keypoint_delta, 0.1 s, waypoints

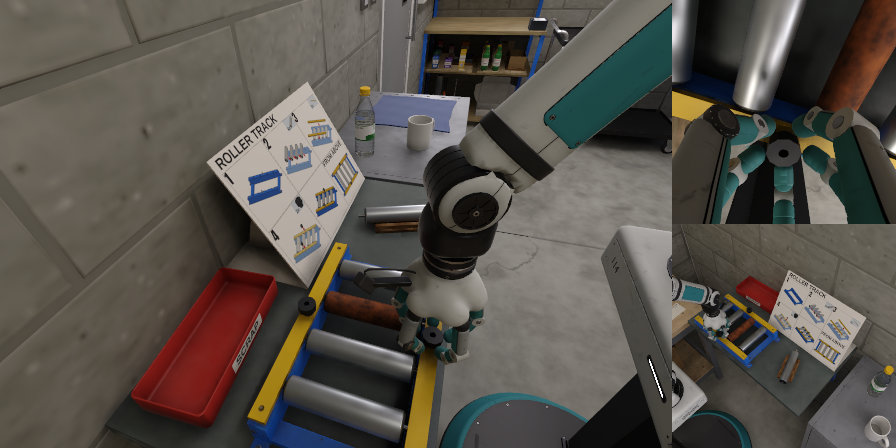R 117 444 282, 0 100 0, 81 0 59, 35, tips 0 -26 146, 24 -7 146, 15 21 146, -15 20 147, -24 -8 146. Base. Camera 527, -3 63 77, 100 5 0

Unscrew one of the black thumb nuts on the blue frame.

R500500500504499505494499498t500504500i496501500m498497500r503496500l504501500 B500500500
